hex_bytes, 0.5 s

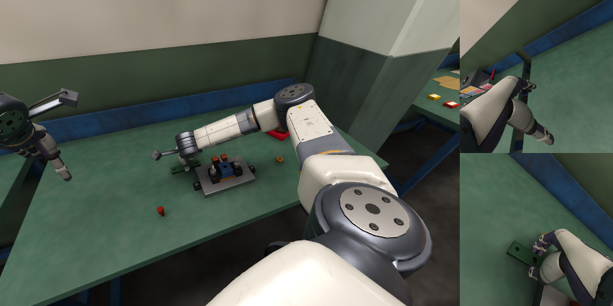R -181 568 531, -1 100 1, -39 -1 92, 24, tips 15 28 124, 24 67 125, 6 68 124, -10 41 59, -21 40 54. L -412 330 318, 0 100 0, 72 0 -69, 96, tips 15 12 123, 21 -106 124, 4 -106 125, -13 -107 122, -28 -104 102. Base. Head -46 43. Camera 583, 0 68 73, 100 0 0

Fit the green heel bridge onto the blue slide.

7997A561B800800800E5F8008008008008008008008008007F480B7E97FE8067EF800800800800800800000800800800800800800800800800800800800800800800800800800800800
